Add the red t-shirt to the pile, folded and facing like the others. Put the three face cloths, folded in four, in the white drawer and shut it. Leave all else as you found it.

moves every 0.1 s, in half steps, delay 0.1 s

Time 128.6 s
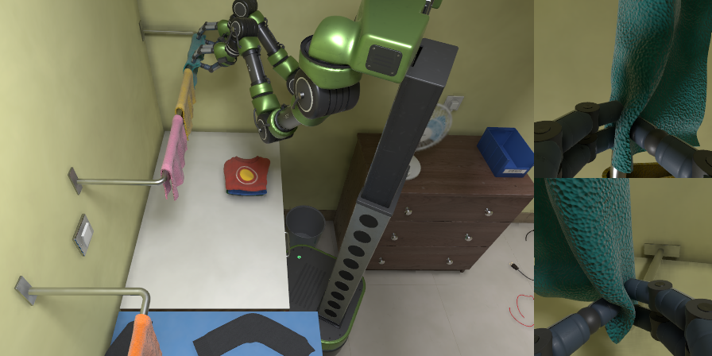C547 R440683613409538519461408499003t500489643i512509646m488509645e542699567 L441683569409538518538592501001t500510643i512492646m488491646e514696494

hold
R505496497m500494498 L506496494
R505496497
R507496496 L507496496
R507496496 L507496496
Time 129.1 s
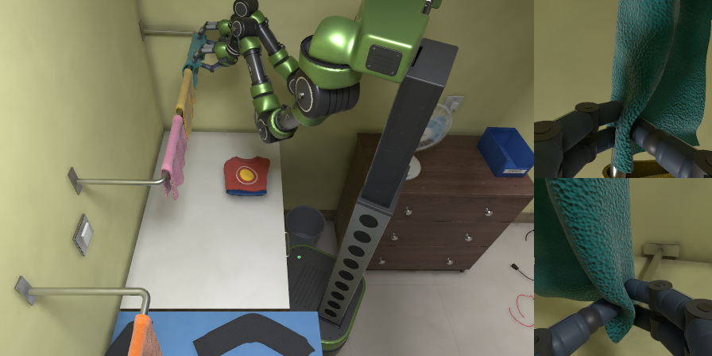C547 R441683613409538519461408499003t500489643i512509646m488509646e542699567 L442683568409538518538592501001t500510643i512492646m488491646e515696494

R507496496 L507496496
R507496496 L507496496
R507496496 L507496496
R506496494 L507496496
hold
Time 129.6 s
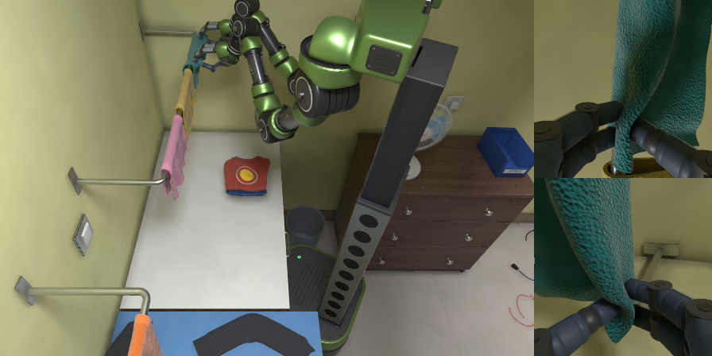C547 R442682613409538519461408499003t500489643i512509646m488509646e543699567 L443682568409538518538592501001t500510643i512492646m488491646e515696494

hold
hold
hold
R512494497501500502500t500508497i500492497m500492497 L511496495t500492497i500509497m500508497
R522492497501500504500t500515493i500487494m500487494 L521494496501500502500t500486493i500514494m500514494
R539490498500500507500t500517492i500485493m500485493 L538490497502500506500t500483491i500516492m500515493
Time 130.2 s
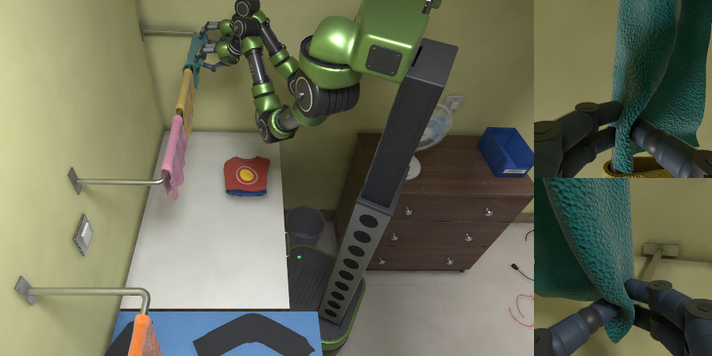C547 R443682613409537519462408499002t500489643i512509646m488509645e544700566 L444682568409538518538592501001t500510643i512492646m488492645e516696494

R554488498499500510500i500485493 L553490497501500509500i500516492m500515493
R569490496499500513500m500485493 L568492494500500512500
R579494496500500514500 L579496494500500514500
R589506494500500514500 L588504493500500514500
R590516492499500513500 L592516490500500514500
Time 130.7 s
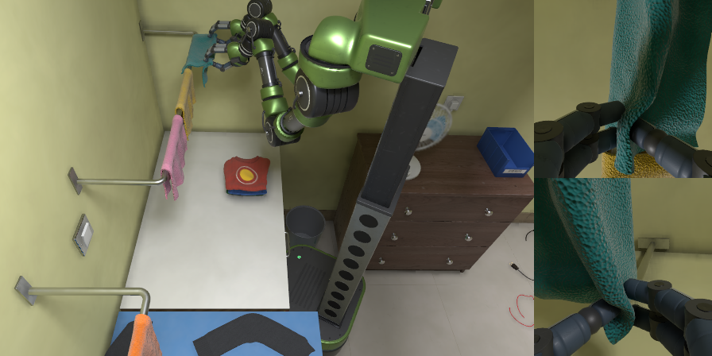C547 R455681613407530519469405499002t500490643i512509646m488509645e554706564 L456681568407531519532595501000t500510643i512493646m488493645e524700491

R578524488499500510500 L578524488
R560530485500500507500 L560530485500500507500
R536534479501500502500 L536534479501500502500
R519540474499500496500 L519540474501500497500
R509544463501500490500 L510546465502500492500
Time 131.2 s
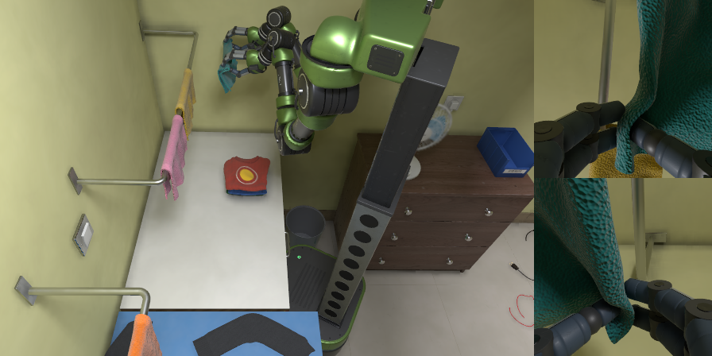C547 R468686611405525519474403499001t500490643i512509646m488509645e566712557 L469686566405526519526596501000t500509643i512493646m488493645e530705485

R505548456501500490500 L507550455500500488500
R507554448501500490500 L507552448500500488500
R508556442501500490500 L507558441500500488500
R508560435500500488500 L506560436501500490500
R506562432500498488500 L506564432501500490500
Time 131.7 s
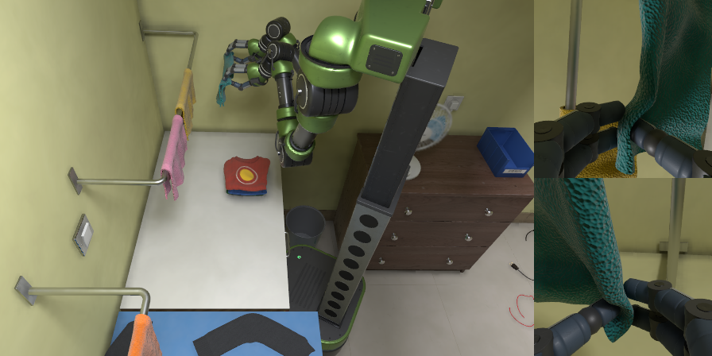C547 R469697602407532519467405499001t500490643i512509646m488509645e572714550 L470697557407533519533594501000t500510643i512493645m488493645e531710474

R504564428500498488500 L504566428500500488500
R504566426501500490500 L504566426500500488500
R505568423500500488500 L503566424501500487500
R505566423502500489500 L505566423502500489500
R504564426501500487500 L505564423501500490500
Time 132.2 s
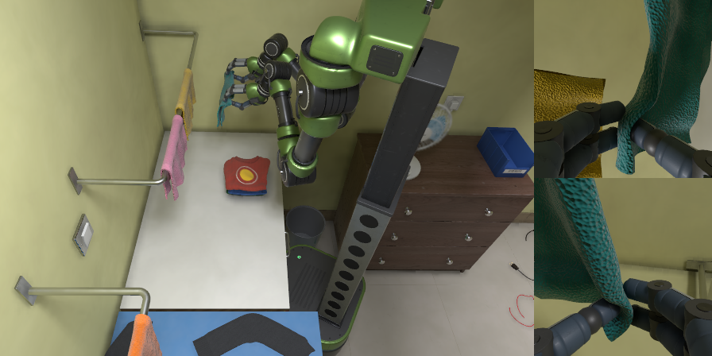C547 R470709589410538519461408499001t500490643i512509646m488508645e578716544 L471709544410539519540592501000t500510643i512493645m488493645e533714461

R504562426500500488500 L504562426501498490500
R504560428500500488500 L504560428500500488500
R503558431501498490500t500517491 L503558431500500488500
R503554431501498490500 L501554432500500488500
R500550431501498490500 L500552431501500490500
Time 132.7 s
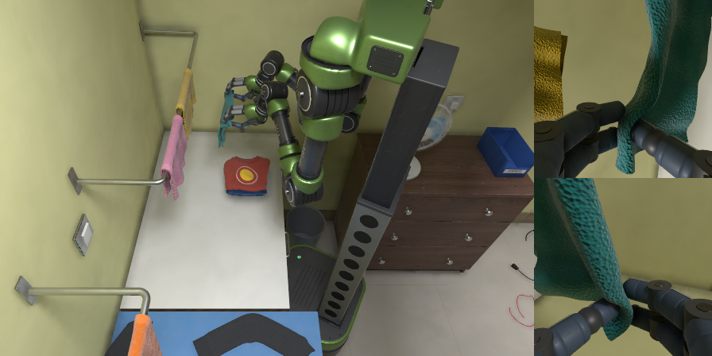C547 R470722575413546519453412499001t500490643i512508646m488508645e585717539 L471722530413546519547588501000t500510643i512493645m488493645e537717444

R501548428500500488500 L501550428501500490500
R500548426500500488500 L500548426501500490500
R497546426501500490500 L499546425501500490500
R496544424501500490500 L496544424501498490500
R496544424501500490500 L496544424501498490500
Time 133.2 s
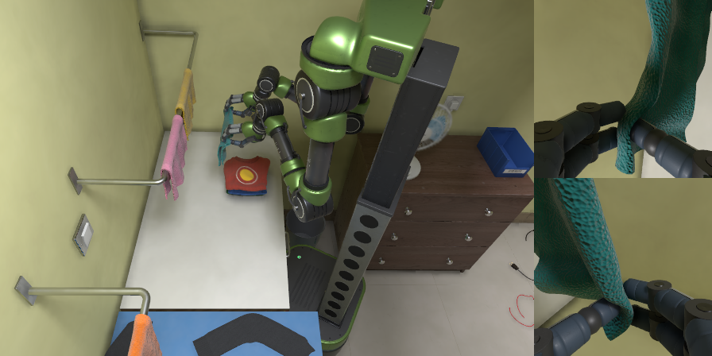C547 R470733560417552519447415499001t500490643i512508646m488508645e588717538 L471733515417552520553585501000t500510643i512493645m488493645e543716430

R495544422500500488500 L496544424500500488500
R494544425498500489500 L494544425501500490500
R493542423499498491500 L493544423499500491500
R494544425501498490500 L494544425499500491500
R495546427501498490500 L495546427501500490500
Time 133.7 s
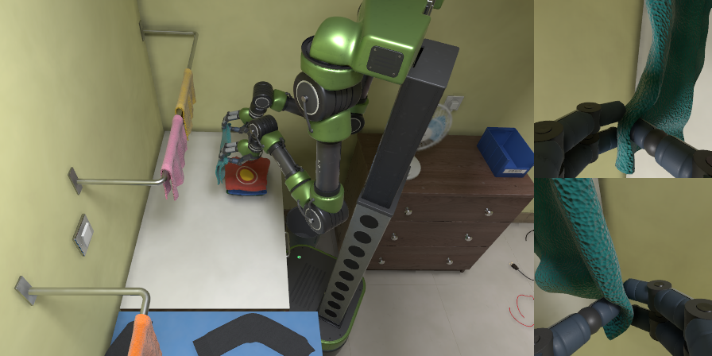C547 R468742545421558519441419499001t500490643i512508646m488508645e586717537 L469742500421558520559580502000t500510643i512493645m488493645e552714421

R495546429500500488500 L496546428501500490500
R494546432500500488500 L496548431501500490500
R494548435500500488500i500485493 L495548434500498488500
R495550437499500491500 L493550438500498488500
R495552441499500491500 L495554444499500491500
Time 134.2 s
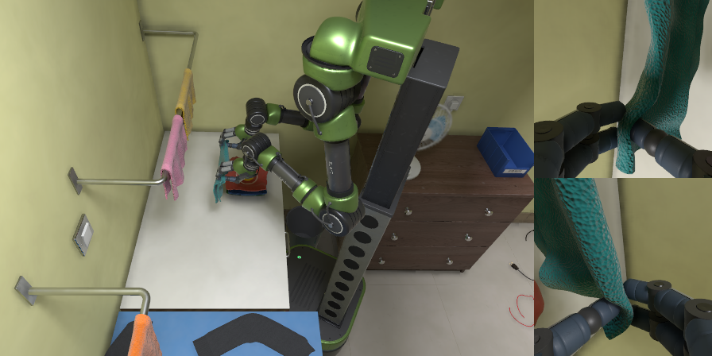C547 R467752531425563519435424498001t500490643i512508645m488508645e581717536 L468752486425564520565576502000t500510643i512493645m488493645e563711418

R497556447499500491500 L497556447499500491500
R497558452500498488500 L499558451501500490500
R499562455500498488500 L498562453500500488500
R499566458498500487500 L497566459500500488500
R498570461500500488500 L497570462500500488500
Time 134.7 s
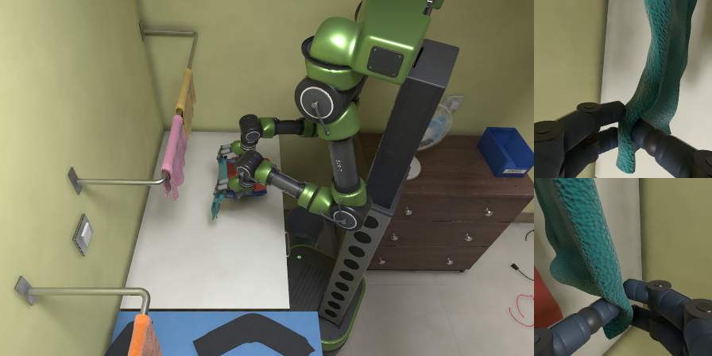C547 R466764520430568519430429498001t500490643i512508645m488508645e575716533 L467764475430569520570571502000t500510643i512494645m488493645e569710423

R498574463501500487500 L498574463501498487500
R498574468501500487500 L500574467501498487500
R499570472500500488500 L500572471500500488500
R501564476500500488500 L501564476500500488500
R500552481499500491500 L500552481
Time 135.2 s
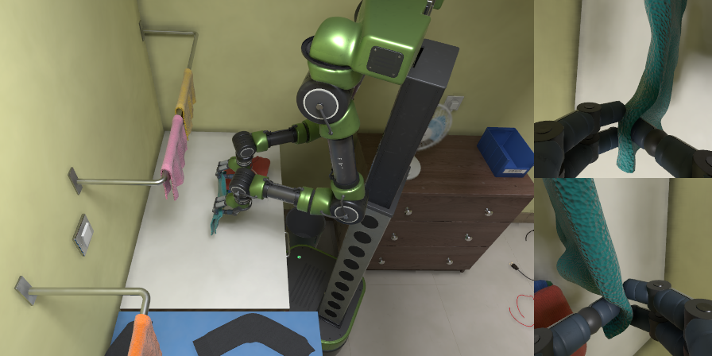C547 R465779513436574520424435498001t500490643i512508645m488508645e568714530 L466779468436574520576565502000t500510643i512494645m488494645e569711429

R501540487 L501540487500500493500
R502522492 L502524492
R503512498499498498500
hold
R503500501
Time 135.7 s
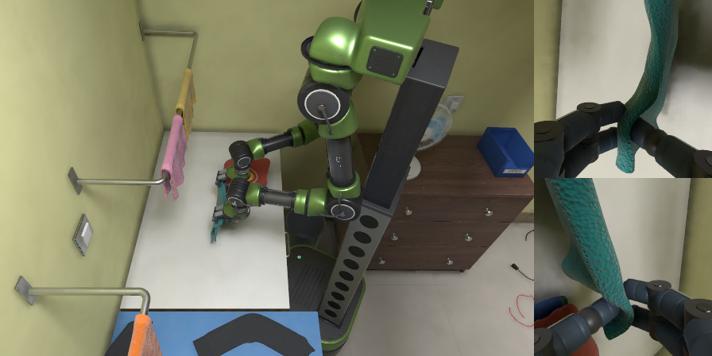C547 R464787510439577520422438498001t500490643i512508645m488508645e564713528 L466787465440577520579561502000t500510643i512494645m488494645e567712432

hold
hold
hold
L503498501
R502498503 L503498505
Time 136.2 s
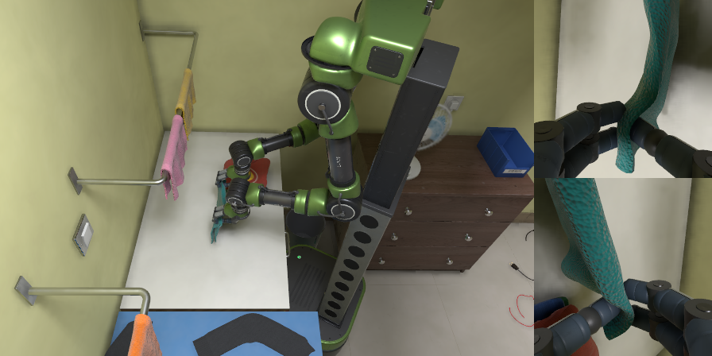C547 R465787510439577519421438498001t500490643i512508645m488508645e564713528 L466787465440577520579561502000t500510643i512494645m488494645e566713432

hold
hold
hold
hold
hold
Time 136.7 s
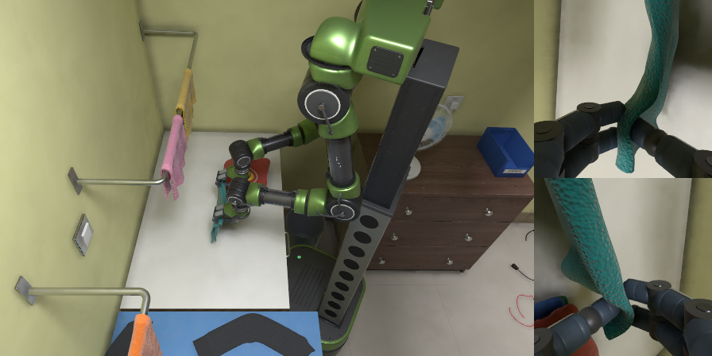C547 R464787510439577519421438498001t500490643i512508645m488508645e564713528 L466787466440577520579561502000t500510643i512494645m488494645e566713432

hold
R503504501500502500500 L503504501
R503508501 L503508498
R506516501 L503516498
R506520501501500497500 L503520498
R506524501 L504524499
R506526501501500497500 L507526500499500498500
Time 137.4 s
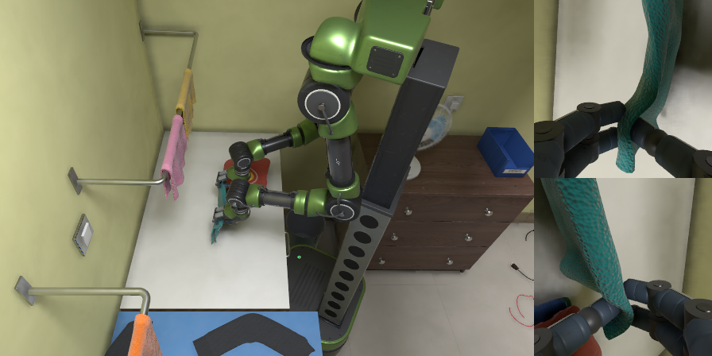C547 R465790511440577520421439498001t500490643i512508645m488508645e563712528 L466790465440577520579561502000t500510643i512494645m488494645e566713432

R507524500 L507524500
R512522500501500497500 L510518501
R519516500 L517514501
R526512500501500497500 L524510501501500497500
R532508501 L532508501
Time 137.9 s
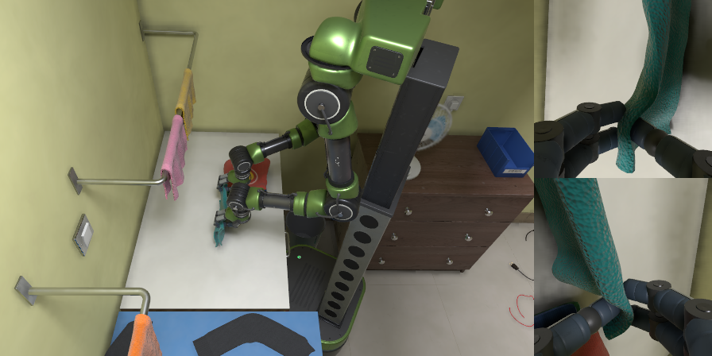C547 R467794511441578520420440498001t500490643i512508645m488508645e563712528 L468794465441578519580560502000t500510643i512494645m488494645e566713432

R536506500499500498500 L536506500
R536508500499500498500 L536508500
R534510501 L534508501499500498500
R532512501501500497500 L532512501
R532512501 L532512501501500497500
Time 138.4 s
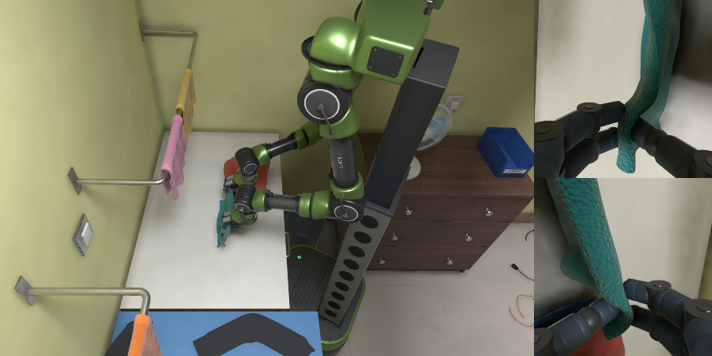C547 R473796511442579520419441498001t500490643i512508645m488508645e568714529 L474796465442579519581559502000t500510643i512494645m488494645e570711429

R532514501 L530514502
R530514502499500498500 L530514502
R529516500 L529516500
R529516500499500498500 L529516500499500498500
R527516501 L529518500
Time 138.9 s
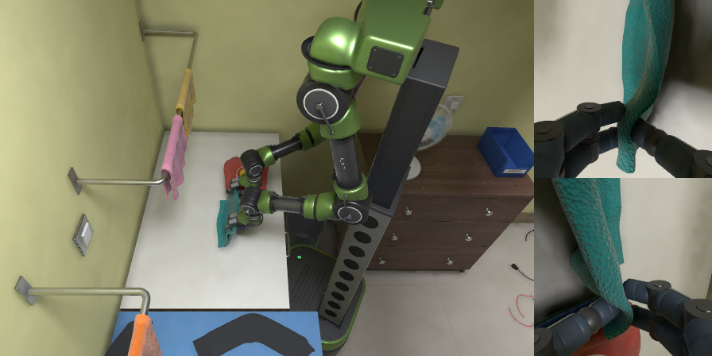C547 R479800511443580520418442498001t500490643i512508645m488508645e572715530 L480799466443580520581558502000t500510643i512494645m488494645e572710427

R527518501 L527518501501500497500
R524520501501500497500 L526520500
R526520500 L524520501
R524520501 L524522501
R524522501 L524522501
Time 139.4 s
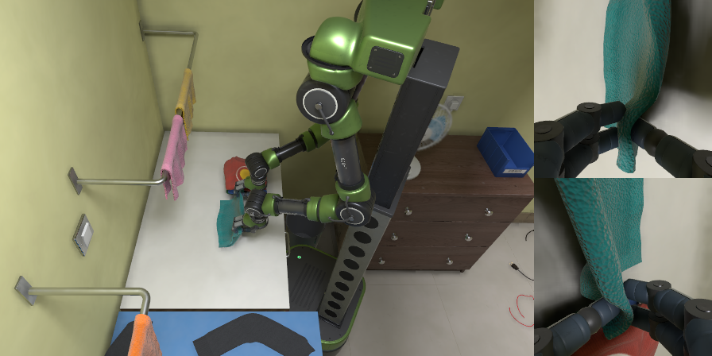C547 R483803511444580520418443498001t500490643i512508645m488508645e573715531 L484803466444580520582557502000t500510643i512494645m488494645e573710426

R523522502 L524522501499500498500
R522524500499500498500 L522522500
R522524500 L522524500501500497500
R522524500501500497500 L520524501
R520524501 L520524501
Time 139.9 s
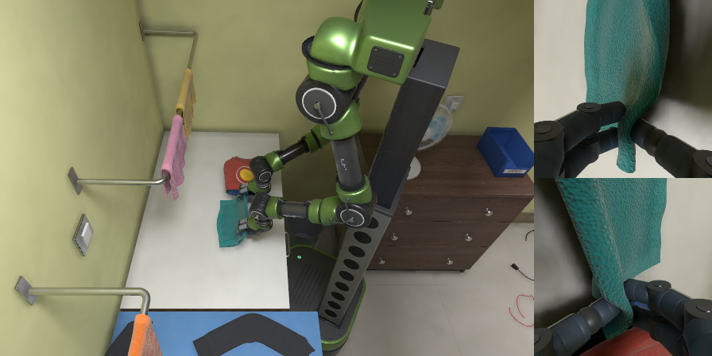C547 R488808511445581520417444498001t500490643i512508645m488508645e575716531 L489808466444581520583556502000t500510643i512494645m488494645e573709424

R520524501 L520524501499500498500
R520526501499500498500 L519524500
R520526501 L519526500501500497500
R517524501 L517524501
R514522500499500498500 L516522502
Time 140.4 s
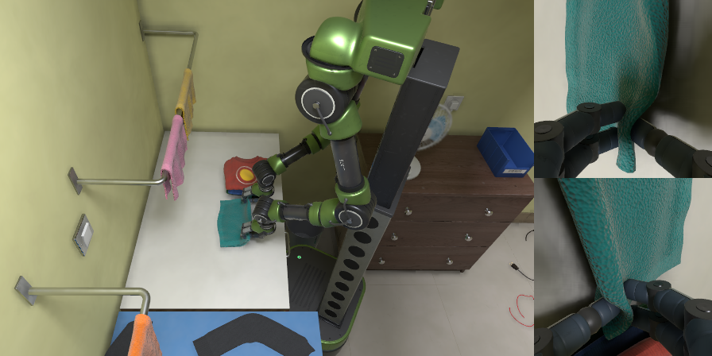C547 R491813511446582520417445498001t500490643i512508645m488508645e576716531 L492813466445581519583556502000t500510643i512494645m488494645e572709423

R512516500 L513516501
R510512501 L510514501499500498500
hold
R504504499
R503502501502500499500
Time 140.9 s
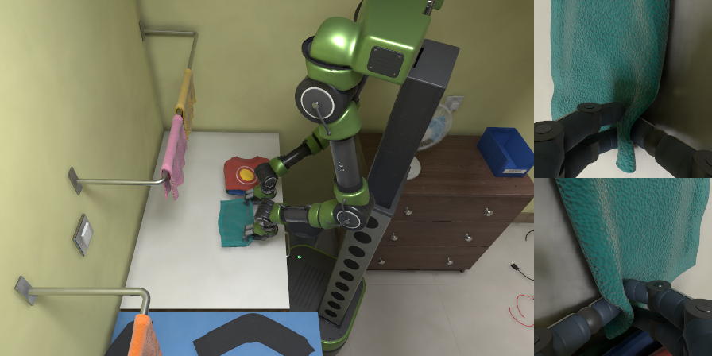C547 R494816511446582520416445498001t500490643i512508645m488508645e575716531 L495817466446582520584555502000t500510643i512494645m488494645e571710422

hold
hold
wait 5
Rt500513493i500489494m500489495 Lt500487494i500511495m500510495
Rt500500499i500502499m500503499 Lt500501499i500497499m500496499
Rt500485502i500517501m500516501 Lt500515502i500482501m500482501
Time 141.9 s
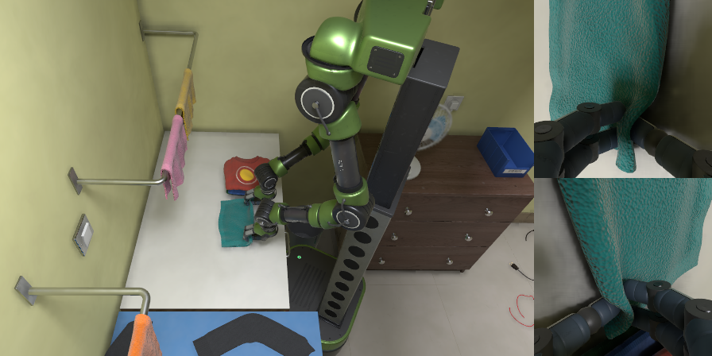C547 R494817511447582520416446498002t500489643i512508645m488509645e575716531 L495817466446582519584554502001t500510643i512493645m488492645e571710422

Rt500481503i500520502m500520502 Lt500519503i500479502m500479502
Rt500482503i500518502m500517502 Lt500518503i500481502m500482502
Rt500492501i500509501m500509501 Lt500509501i500491501m500491501
Rt500493501i500503500m500503500 Lt500508501m500497500
Rt500493501 Lt500508501
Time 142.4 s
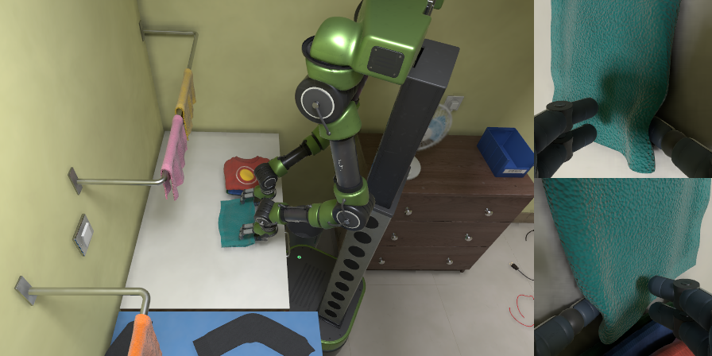C547 R493816511446582520416446498037t500474645i512528647m488528647e575716531 L494816466446582520584555502036t500525645i512472647m488472647e571710422

Rt500492501 Lt500509502
Rt500492501 Lt500510502
Rt500491501 Lt500511502
Rt500491501 Lt500511502
R507502500t500490501 L509502499t500512502
R513498501 L513498498t500513502
R518492502t500490502 L519492500t500513502
R525486503498500501500 L526484500501500502500t500513502
R531476504 L533476503t500511501
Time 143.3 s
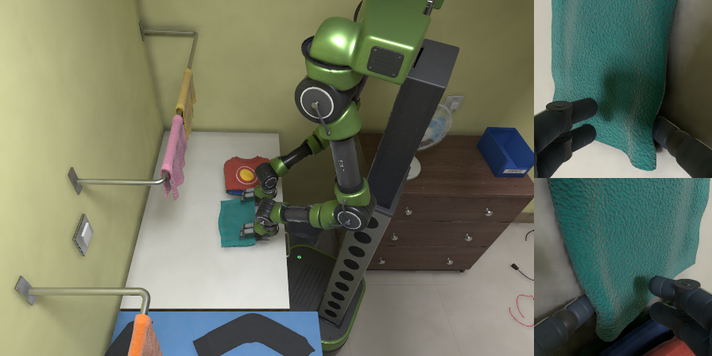C547 R495815511446582520416446498044t500467646i512528647m488528647e577716532 L496815466446582519584555502043t500532646i512472647m488472647e572709420

R535468503499500503500 L535466503
R534460504t500503500 L535460506499500503500t500500499
R530456506t500506499 L530454506t500493499
R522454507501500504500t500506499 L523454506501500504500t500492499
R514454507499500506500t500504499 L513454506501500504500t500493500
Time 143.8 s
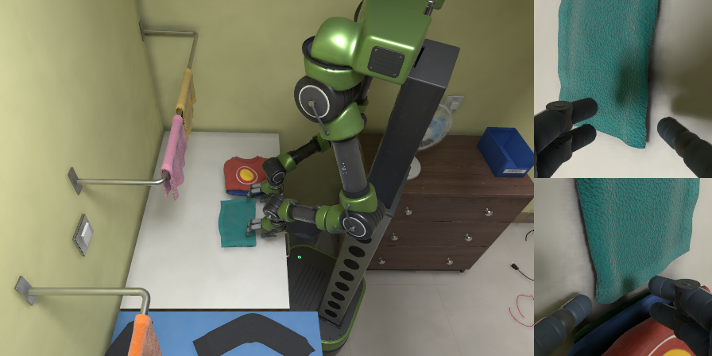C547 R501808512446582520417445498044t500467646i512528647m488528647e585717535 L502808467445581519583556502046t500535646i512472647m488472647e574706412

R508456509500500507500 L505456508500500507500
R502456511501500509500 L502456511500500507500
R502456513501500509500 L500456512501500509500
R500456514501500509500 L500456514501500509500
R500456514499500510500 L501456516499500510500
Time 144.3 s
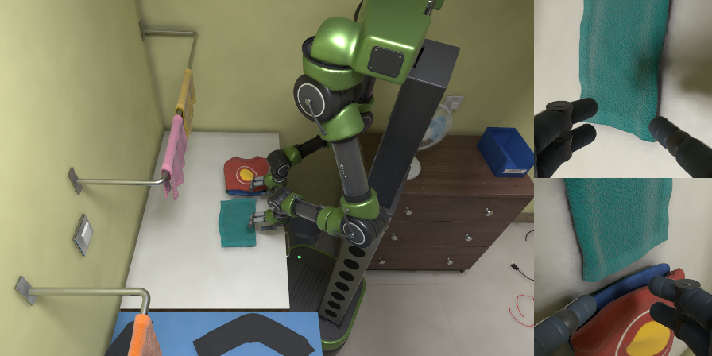C547 R502799514441579520420441498041t500470645i512528647m488528647e593717539 L503799469441579519580559502041t500529646i512472647m488472647e574703404

R499456517499500510500 L499456517499500510500
R500456519499500510500 L499456520499500510500
R499456520499500510500 L499456520499500510500
R498456523501500509500 L498456523499500510500
R496454524501500509500 L496454524499500510500
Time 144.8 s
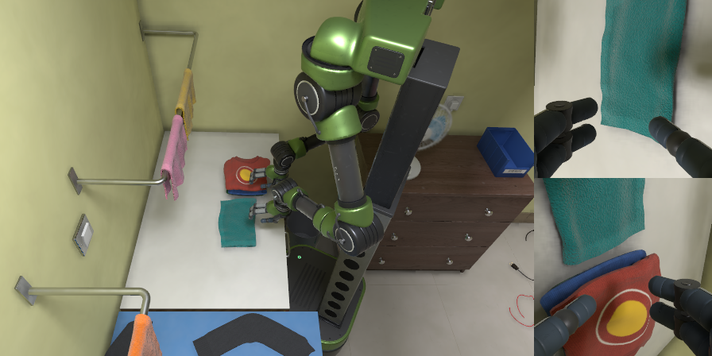C547 R502790517436575519424435498041t500470645i512528647m488528647e599716542 L503790472436575519576565502041t500529646i512472647m488472647e568701396

R496454527501500509500 L495454525501500509500
R494456528499500510500 L494454528501500509500
R492456529499500510500 L494454528501500509500
R494456530499500510500 L494456530499500510500
R490454533501500509500 L490454533499500510500
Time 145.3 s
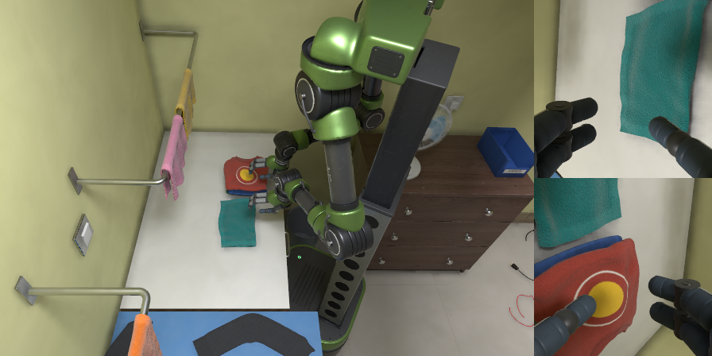C547 R500780523431570519428430498041t500470645i512528647m488528647e605716544 L501780478431570519572570502041t500529646i512472647m488472647e559701392

R489454534501500509500 L489456534499500510500
R487454535501500509500 L487454535499500510500
R485454536499500510500 L485454536499500510500
R485456536499500510500 L485456536499500510500
R486460533501500509500 L486460533
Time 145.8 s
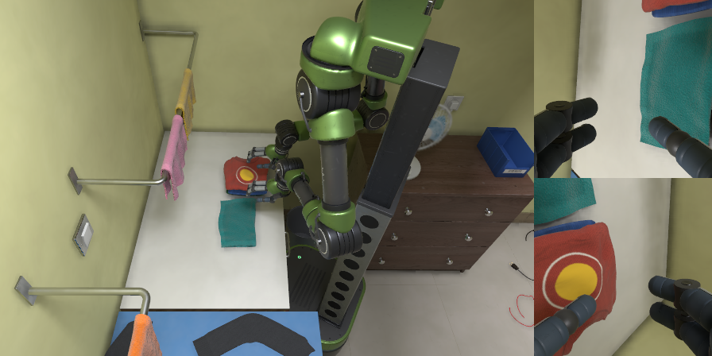C547 R497772529427566519432426498041t500470645i512528647m488528647e608715543 L499772484427566519567574502041t500529646i512472647m488472647e554703393

R488466529500502507500 L488466529500500507500
R491474523502502506500 L491474523
R493482514 L494482516
hold
hold
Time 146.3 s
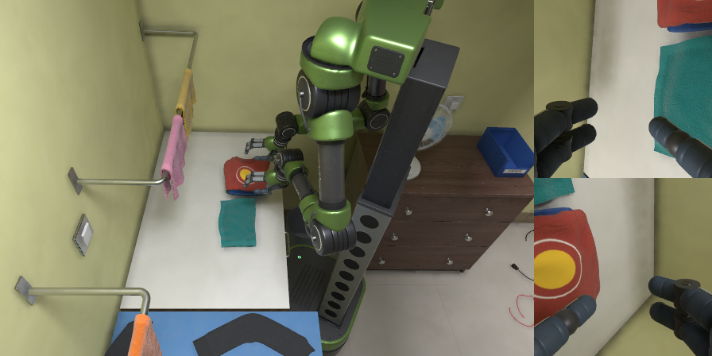C547 R495766534425563519436424498041t500470645i512528647m488528647e610715542 L496766489425563519564576502041t500529646i512472647m488472647e552706397

L500498500
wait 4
R503504501 L500504500
R503516501e502516499 L500516500e500516500
R503534501e502534499 L501532502e500534500
R501552502e502550499 L501550502e497550499
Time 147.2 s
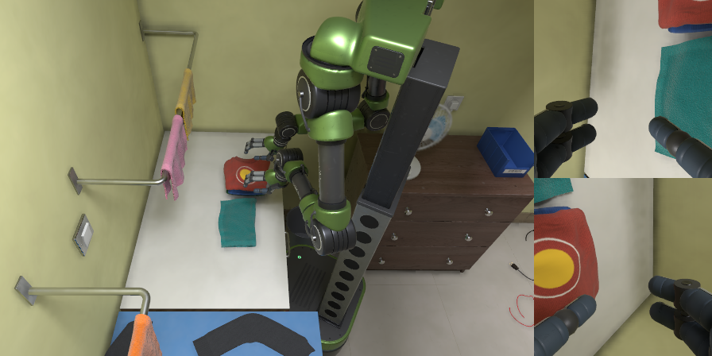C547 R495767535425563520436423498041t500470645i512528647m488528647e610717542 L496767489425563519564577502041t500529646i512472647m488472647e552708397

R500564500e500556500 L501564502e498556501
R500564500e500556500 L500564500e498556501
R500562500e500556500 L502562499e500556500
R500554500e500556500 L502556499e499556498
R500554500e502556499 L502556499e499556498
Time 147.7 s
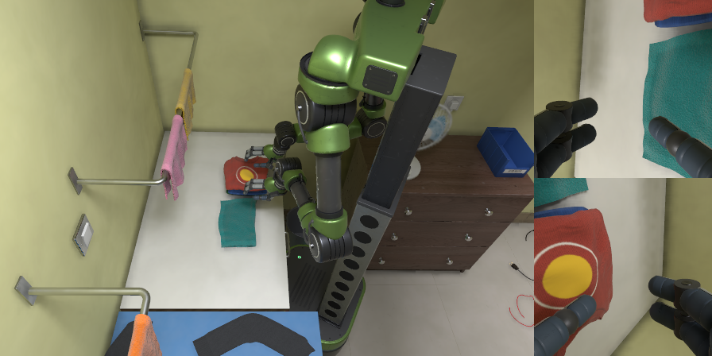C547 R495778535425563520436423498041t500470645i512528647m488528647e610726542 L496778490425563519564577502041t500529646i512472647m488472647e552717397

R502552499e502556499 L502554499e499556498
R502554499e502556499 L500556500e500556500
R502550499e502556499 L500550500e499556498
R500536500e502550499 L500536500e499550498
R500520500
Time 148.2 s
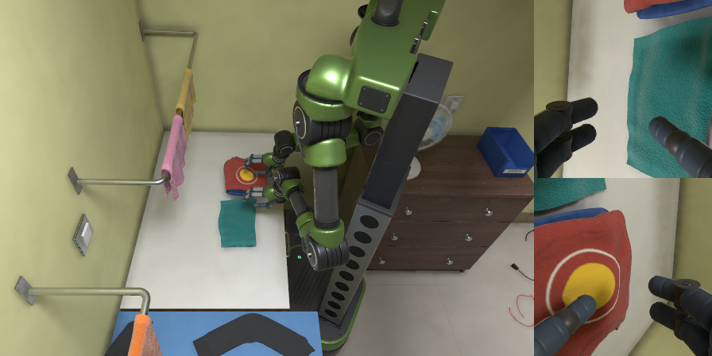C547 R495789535425563520436423498041t500470645i512528647m488528647e610737542 L496789489425563519564577502041t500529646i512472647m488472647e552728397

hold
hold
hold
R501500497497502499500t500502500i500497500m500497500 L498502497502496499500t500497500i500503500m500503500
R497500495493504497500t500505500i500496500m500496500 L493502493504492495500t500496499i500503499
R492500488491508494500t500501500i500499500m500499500 L487504484506486491500t500489497i500509498m500508498
